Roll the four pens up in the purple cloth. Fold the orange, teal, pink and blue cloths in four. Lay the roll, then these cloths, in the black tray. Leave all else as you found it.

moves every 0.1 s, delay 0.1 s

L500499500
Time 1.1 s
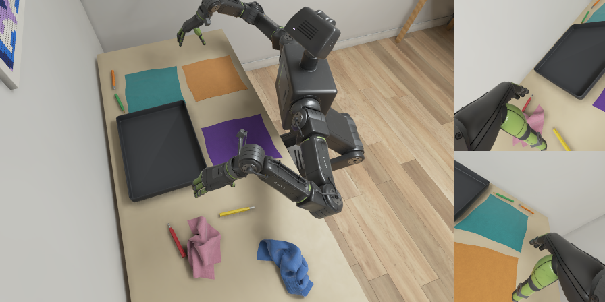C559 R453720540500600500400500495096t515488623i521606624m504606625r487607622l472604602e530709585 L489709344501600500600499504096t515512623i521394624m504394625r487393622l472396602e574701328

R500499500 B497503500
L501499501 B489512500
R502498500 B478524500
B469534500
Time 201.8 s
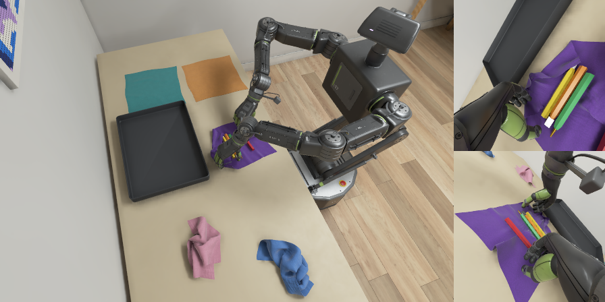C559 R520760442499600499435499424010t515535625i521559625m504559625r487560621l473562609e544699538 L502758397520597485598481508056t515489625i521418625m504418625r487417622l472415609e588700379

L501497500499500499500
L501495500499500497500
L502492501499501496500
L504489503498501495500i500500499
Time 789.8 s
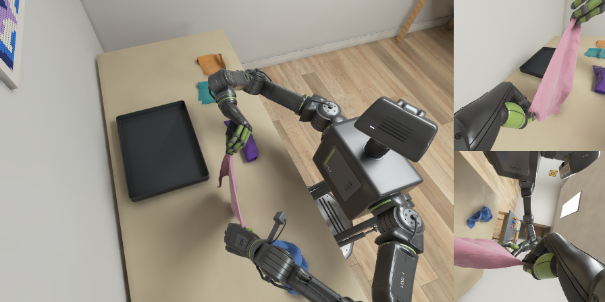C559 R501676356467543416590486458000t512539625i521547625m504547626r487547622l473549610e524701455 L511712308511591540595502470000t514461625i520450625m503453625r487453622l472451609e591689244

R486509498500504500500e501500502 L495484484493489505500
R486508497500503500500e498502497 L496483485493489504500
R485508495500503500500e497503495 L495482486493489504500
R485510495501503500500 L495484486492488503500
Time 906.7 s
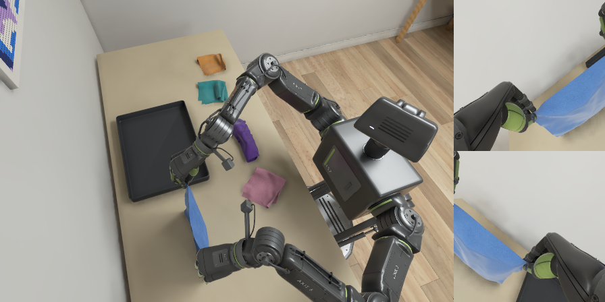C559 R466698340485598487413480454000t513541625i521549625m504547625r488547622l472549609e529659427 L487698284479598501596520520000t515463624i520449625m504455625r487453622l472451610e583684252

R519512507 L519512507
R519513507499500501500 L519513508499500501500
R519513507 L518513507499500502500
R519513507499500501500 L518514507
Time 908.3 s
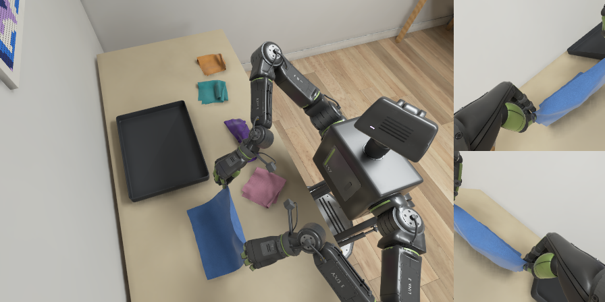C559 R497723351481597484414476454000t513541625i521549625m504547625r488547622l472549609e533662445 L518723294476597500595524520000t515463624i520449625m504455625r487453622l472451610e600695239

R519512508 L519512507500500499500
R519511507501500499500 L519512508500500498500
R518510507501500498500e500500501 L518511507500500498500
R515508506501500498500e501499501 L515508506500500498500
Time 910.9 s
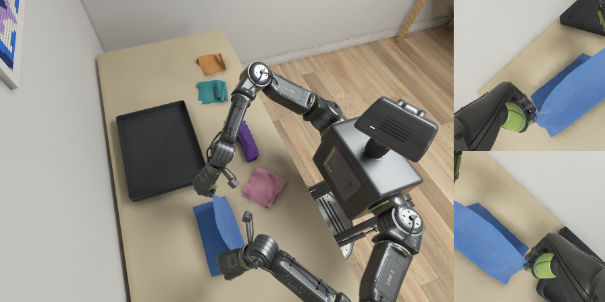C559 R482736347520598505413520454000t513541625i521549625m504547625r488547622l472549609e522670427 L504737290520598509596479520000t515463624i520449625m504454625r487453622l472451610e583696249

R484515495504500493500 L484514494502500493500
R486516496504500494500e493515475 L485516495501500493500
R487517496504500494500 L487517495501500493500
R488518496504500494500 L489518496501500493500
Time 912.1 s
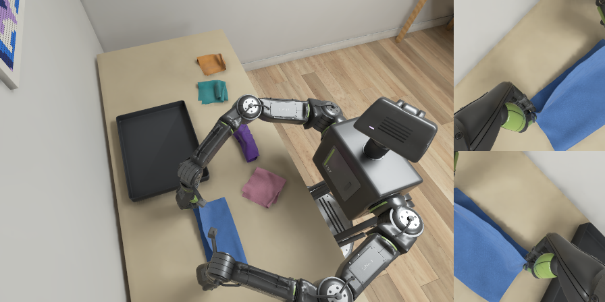C559 R470752343541590516420544458000t513542625i521549625m504547625r488547622l472549609e516687407 L492753286542590514588456518000t515463624i520449625m504454625r487453622l472451610e568702263

R501499501
hold
L501500500
R500501500 L500502500500500499500
R499503500500500499500 L499504499
R498506499501500498500 L498507499500500499500
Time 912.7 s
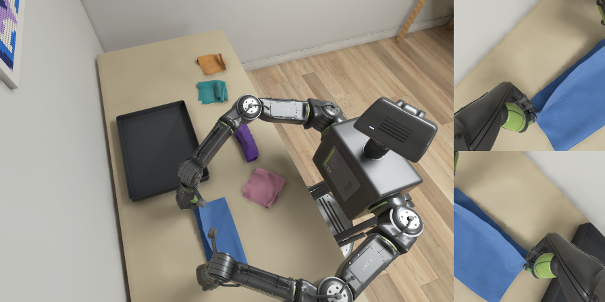C559 R470753343541590516420544458000t513542625i521549625m504547625r488547622l472549609e516687407 L492754285542589514588456518000t515463624i520449625m504454625r487453622l472451610e567703263

R497507499 L497508499500500499500
R497507499501500499500 L496508499500500498500
R497505500 L497507499
R499504500500500499500 L498506499
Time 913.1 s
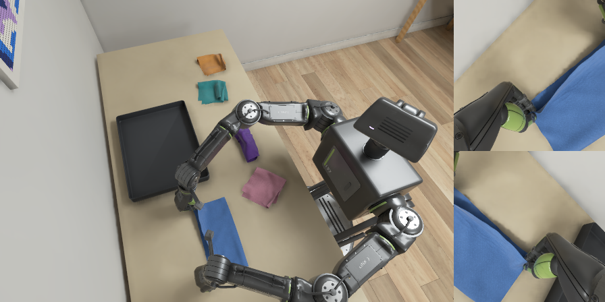C559 R469756342543589517421546459000t513542625i521549625m504547625r488547622l472549609e515690404 L491757285544589514587454518000t515463624i520449625m504454625r487453622l472451610e566704266

R500503500 L499503499
hold
L501499501500500500500
hold
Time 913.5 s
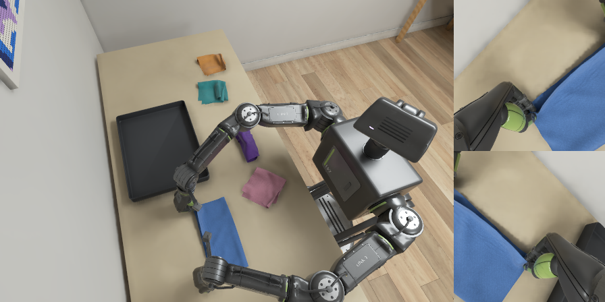C559 R468757342544588517422547459000t513542625i521549625m504547625r488547622l472549609e515692403 L490759284545588514587453518000t515463624i520449625m504454625r487453622l472451610e565705267

hold
R500499500500500501500t504518493i499489496 L501499500500500501500i500510496
R500498500499500503500t503513495i499493497m500499498r500502500l500502500 L500499500500500503500t502489497i500506498m500500499r500497500l500497500
R500498500497500505500t503502499i500505501m500506500r500507500l500507500 L500499500499500505500t501496499i500498499m500493500r500492500l500494500
R500499500497500506500t502497500i500505500m500507500r500507500 L500498500498499507500t500502501i500490501m500488501r500490500l499487501
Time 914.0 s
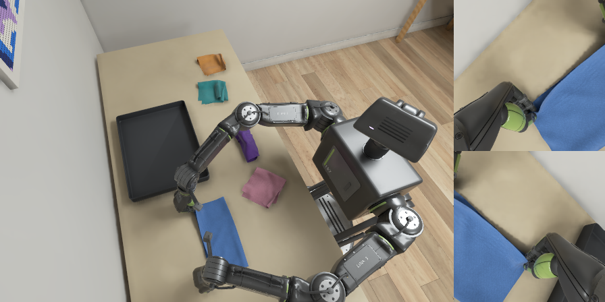C559 R467757342540590515420543458000t513543624i521551626m504550625r488549622l472551609e515691405 L489759284541590514588457518000t515462624i521449626m504452625r487451622l472449610e566705265

R499499500497500507500t502489500i500512500m500509500r500510500l500510500e501493510 L499499499498499508500t500506501i500489500m500487500r500488500l500489500
R500499499496500507500t502492500i500506499m500506500r500506500l500506500 L499499499498500508500t500506501m500490500r500492500l500495499
R499499499496500507500t501488500i500510499m500510500r500508500l500508500 L499499500498500507500t500507500i500493499m500492499r500491500l501495499
R499500500496500506500t500495500i500504500m500506500r500506500l500506500 L498499500498500507500i500496500m500495500r500495500l501494500
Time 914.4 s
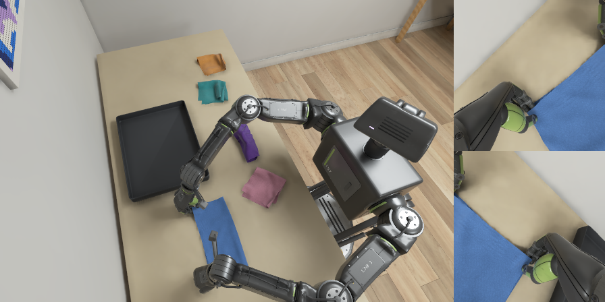C559 R466758341532594511417533456010t515534624i521560625m504558625r488558622l472560609e515688408 L488759284531594512592467520013t515467625i521439626m504439625r487439622l472439609e569706261

R499499500496500506500t500492500i500507500m500509500r500509500l500508500 L498499500499500507500t500507500i500494500m500494500r500493500l500491500
R499499500496500507500r500507500l500507500 L499500499499500507500i500495500m500495500r500495500l500493500
R499499499497500507500t500493500i500507500m500507500r500508500l500508500 L499500500498500508500t500507500i500491500m500494500r500494500l500493500
R499498499497500506500m500505500l500506500e501494502 L498499500498500508500i500492500m500495501r500496500
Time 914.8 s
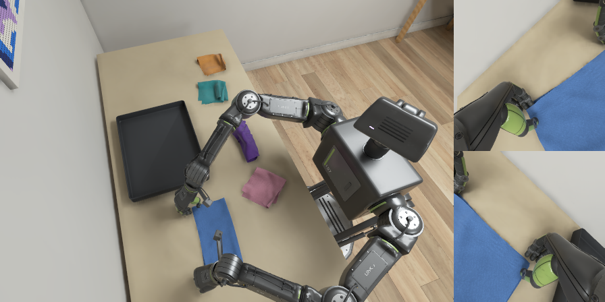C559 R465758341521598506414521454028t515525624i521568625m504568625r488568622l472570609e515686413 L486759283520598509596479520028t515475624i521432625m504432625r487431622l472429609e573707257

R499495499497500506500t500495500i500505500m500506500r500506500l500506500 L498495500499500506500t500505500i500491500m500493501r500495500l500495500
R499490499497500505500t500495500i500504500r500505500l500505500 L498491499499500505500t500504500i500492500r500496500l500496500
R499488499498500503500m500503500r500503500l500503500 L499487500499500504500i500498500
R499486500498500502500i500502500m500502500r500502500l500502500 L500485501499500503500t500503500i500501500r500498500l500498500e501492498
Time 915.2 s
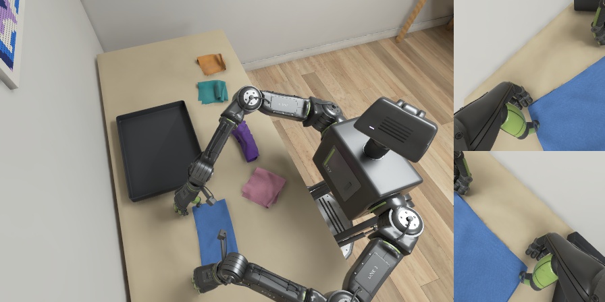C559 R464756340514599502413514453038t515520624i521574625m504574625r488575622l472576609e516683415 L485757283512599508597486520040t515479624i521422625m504425626r487426622l472424609e574706255

R500486501499500502500 L500485500e501491500
R500486500 L500485500500500501500t500501500
R500486500500500501500 L500487500500500501500i500501500
R500485500 L500485500r500499500l500499500
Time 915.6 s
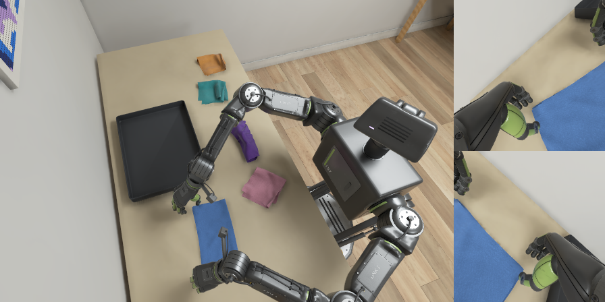C559 R463749340512599501412511453041t515519624i521575625m504575625r488576622l472578609e517680416 L484751283509599507597489520042t515481624i521424625m504425626r487425622l472423609e575703255

R501489501 L501489500
R501492500 L501491501
R501495500
hold
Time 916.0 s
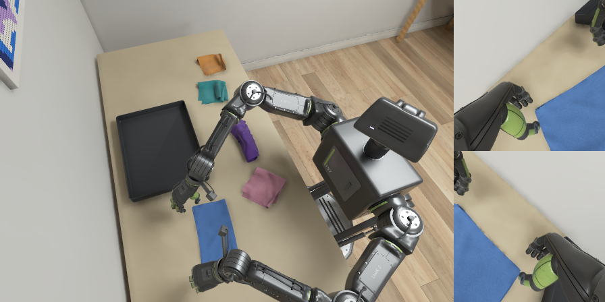C559 R463746340512599501412511453041t515519624i521575625m504575625r488576622l472578609e518679416 L485747283509599507597489520041t515481624i521425625m504425626r487424622l472422609e575701255

hold
R501496506499500501500 L501497503499503501500t500502500i500499500m500498499r500499500l500499500
R503494511 L501495506499507501500t500504500i500496500m500496499r500497500l500496500
R504491517499499502500e504492518 L502494509499511501500m500496500
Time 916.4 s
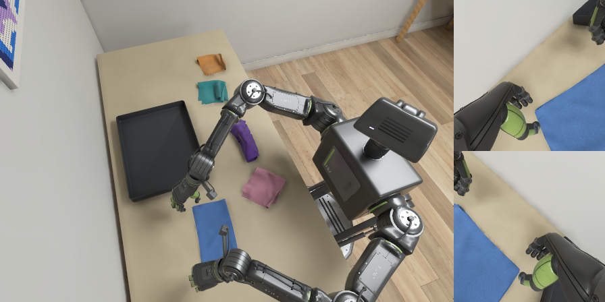C559 R463745341511599500412510453041t515519624i521575625m504575625r488576622l472578609e518678418 L485747284509599506598490517043t515482624i521425625m504424625r487423622l472422609e575701255

R505489522499498503500e505491523 L502493511499513502500t500505500i500495500m500495500r500495500l500495500
R506487524498497503500e506492527 L502494512499515502500
R507488523498496503500e506496528 L503495513499515502500t500504500i500496500m500496500r500495500l500496500
R507488523499496502500e506501529 L503496513500515502500
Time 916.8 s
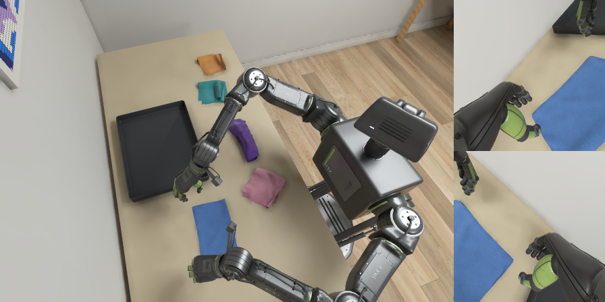C559 R465741350507600498413505450041t515519624i521575625m504575625r488576622l472578609e520675428 L485745288508600503600492497053t515487624i521419625m504419625r487418622l472416609e575701254

R508488523499496502500e505506529 L503497512500515502500t500504500i500496500m500497500r500497500l500497500
R508489523499496502500e506506528 L503498512500515501500
R508489522499496502500 L503497513500515501500t500504500i500497500m500497500r500497500l500498500
R509489521500495502500 L503497513500515502500
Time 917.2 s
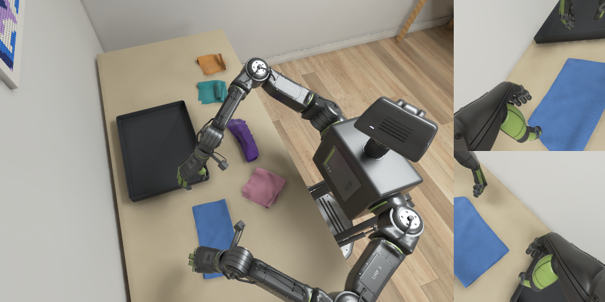C559 R468736360504600497417501445041t515519624i521575625m504575625r488576622l472578609e523676441 L486744294506600501597494475061t514491624i521415625m504416625r487415622l472412609e575702254

R510489521500495501500 L503498512499515502500t501503500i500497500m500497500r500497500l500498499
R511489521500495501500 L503499512499515502500i500498500
R511490520500495501500 L503500513500515501500t500502500i500498500m500498500r500498500l500498499
R511491520500494501500 L503501513500514501500
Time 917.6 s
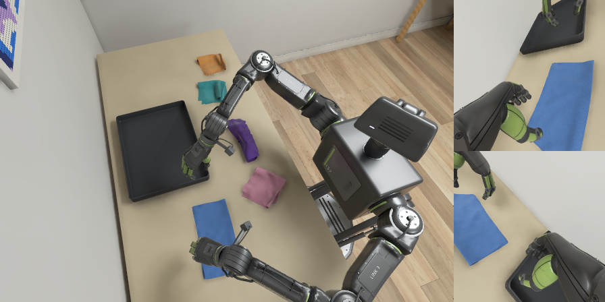C559 R472732370502600497421500439041t515519624i521575625m504575625r488576622l472578609e528677452 L487744299504600499588496453066t515494624i521412625m504413625r487412622l473413610e574704255

R511490520500493500500 L503501513500514501500t500502500i500498500m500498500r500498500l500495498
R513490520501493500500 L504502512501515501500
R514491519501493501500 L504504513501515501500t500502500i500498500m500498500r500498500l499495498
R514491519500492501500 L504505513500515501500e495504506
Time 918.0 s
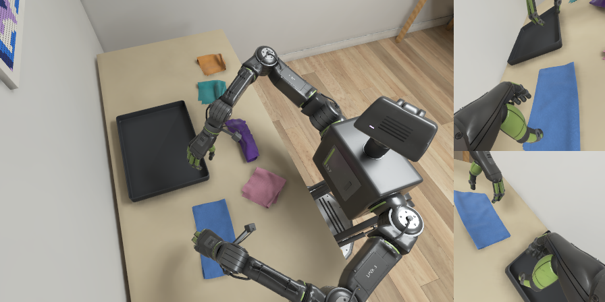C559 R477728378501600498427499431041t515519624i521575625m504575625r488576622l472578609e533679461 L488745305502600499576498435070t515496624i521411625m504411625r487410622l474412609e572707258

R514491519500491500500e513506517 L504506513500515501500t500502500i500498500m500498500r500498500l499495498e495504507
R515491519501491500500 L504507512501515501500e494506507
R515491518501490500500 L504509512501515501500l499495498
R516492518501490500500 L504510512501515501500t500501500m500499500
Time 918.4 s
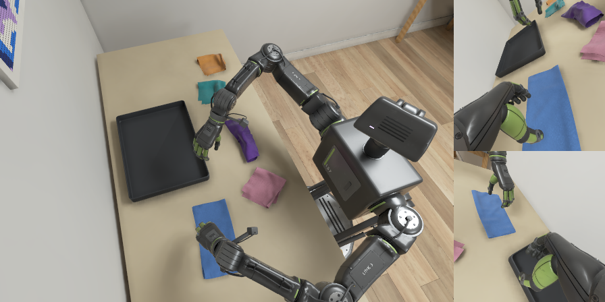C559 R483725387500600498437499422041t515519624i521575625m504575625r488576622l472578609e539682469 L489748311501600500559499419074t515498624i521409625m504409625r487408622l473411609e570709260

R517492518501490501500 L504510513501515501500i500499500r501499500
R518492518500489501500 L505511513501515501500
R517492517500489500500 L505510513500514501500
R514493514501491500500 L504509510500511500500
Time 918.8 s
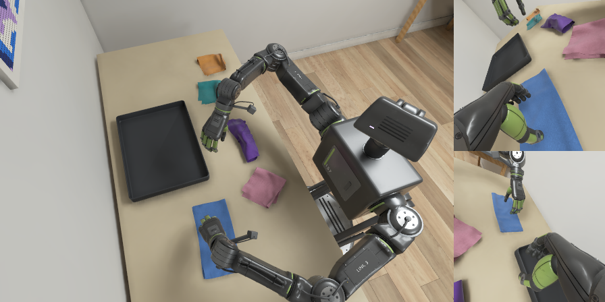C559 R490722395500600499450499413041t515519624i521575625m504575625r488576622l472578609e545687476 L491753316499600501539501408075t515498624i521408625m504408625r488407622l473410609e567713264

R511495510501494500500 L503506507501508500500
R507497504501496500500 L502503503501504500500
hold
R501499499500500500500
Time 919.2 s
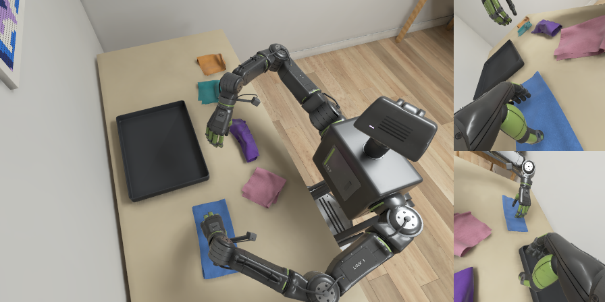C559 R494721399499600500458500409041t515519624i521575625m504575625r488576622l472578609e548690479 L492756319500600502529502404075t515498624i521408625m504408625r488407622l473410609e565715267

L501499499500500500500
R501499500
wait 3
L501499499
R501499498 L501499498
hold
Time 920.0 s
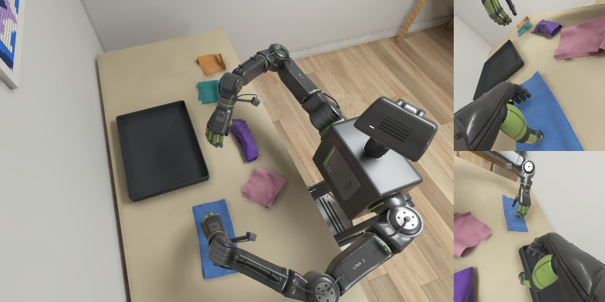C559 R494721399500600500458500409041t515519624i521575625m504575625r488576622l472578609e548690479 L491756319500600501529502404075t515498624i521408625m504408625r488407622l473410609e565715268

hold
hold
L501501499500502500500
L500503498500504500500
L499505497500505500500
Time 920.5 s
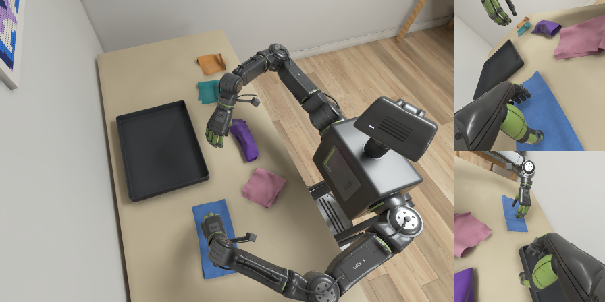C559 R494721398500600500458500409041t515519624i521575625m504575625r488576622l472578609e548690479 L491756319500600501528501404075t515498624i521408625m504408625r488407622l473410609e565715268

L499507496500505500500
L500507497500504500500
L500506498
L501505499500501501500
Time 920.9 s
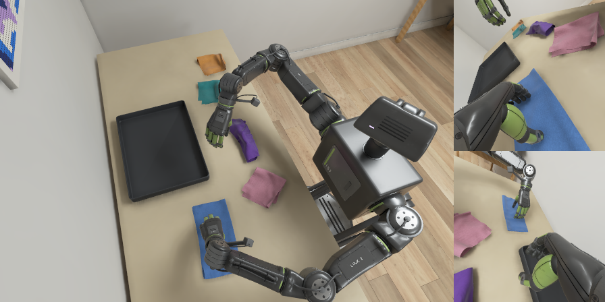C559 R493721398500600500458500409041t515519624i521575625m504575625r488576622l472578609e548690479 L491759317500600502521502402075t515498624i521408625m504408625r488407622l473410609e563717271

L501504499
L501504499
L501505499
hold
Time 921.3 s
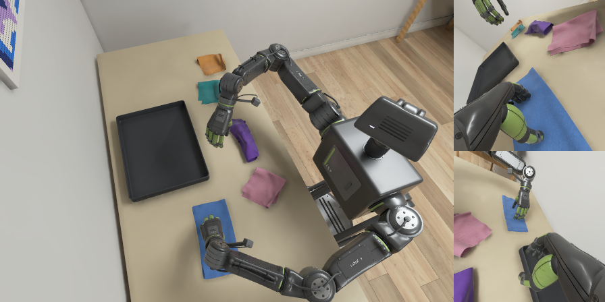C559 R494721399500600500458500409041t515519624i521575625m504575625r488576622l472578609e548690479 L490760318499600501520501402076t515499624i521408625m504408625r488407622l473410609e563717271

R501499499
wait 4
L501503498
hold
Lt500499500m500499500
hold
hold
L502504498t500496500i500503500m500501500r500507500l499502500
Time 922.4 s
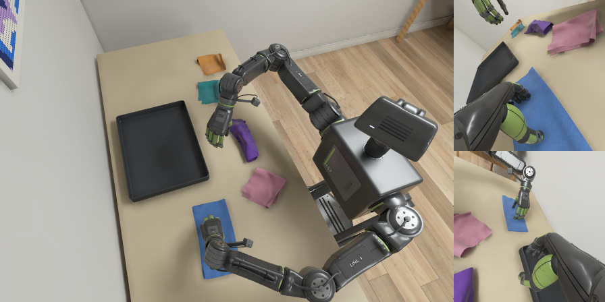C559 R494721398500600500458500409041t515519624i521575625m504575625r488576622l472578609e548690479 L490760317499600501520501402076t515499624i521408625m504408625r488407622l473410609e563717271

Lt500491500i500505500m500503500
L502504497t500483500i500509500m500505500
L502504497t501476499i500512500m500508500r500503500l499500499
L502504497t501477499i500511500m500508500r500504500l499501499
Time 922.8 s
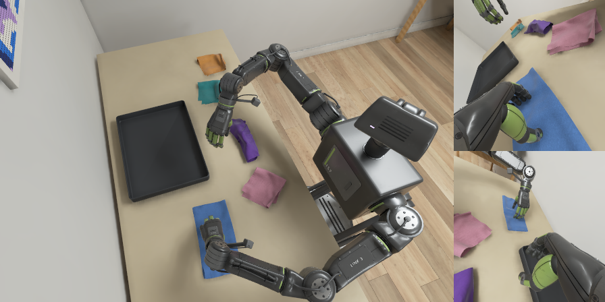C559 R494721398500600500458500409041t515519624i521575625m504575625r488576622l472578609e548690479 L491760317499600501520501402064t515492624i521415625m504411625r488414622l473415610e563717270

L502504498t501484499i500508500m500508500r500507500l499503499
L502504498t501494500i500506500m500508500r500510500l499506498
L502504497m500507500r500509500l499505499
L502504496t500504501i500501500m500503500r499503500l500500499
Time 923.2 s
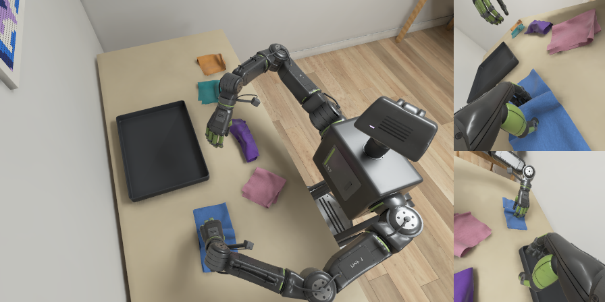C559 R494721398500600500458500409041t515519624i521575625m504575625r488576622l472578609e548690479 L491760316499600502520502402035t515473623i521425625m504422625r488424622l472423610e564718270

L502504496t500509501i500497500m500499500r499497500l500497500
L502504496t500513501i500494500m500497500r500494500l501495499
L502504496i500497500m500499500r500497500l500498500
L502504496t500511501i500498500m500501500
